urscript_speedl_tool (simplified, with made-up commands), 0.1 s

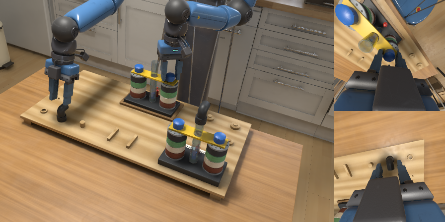R -292 623 853, -11 97 -23, -91 0 42, 43. L 59 560 940, 0 100 0, 97 0 23, 39. Base. Camera 741, 5 60 80, 100 -8 0

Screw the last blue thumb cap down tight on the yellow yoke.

right: speedl(in_tool([0.000, 0.000, 0.000, 0.00, 0.00, 0.00]), a=5)
right: rq_move(137)
left: speedl(in_tool([0.002, 0.004, 0.001, 0.01, 0.00, -2.07]), a=5)
left: rq_move(151)
set_base([0.000, 0.000, 0.00])
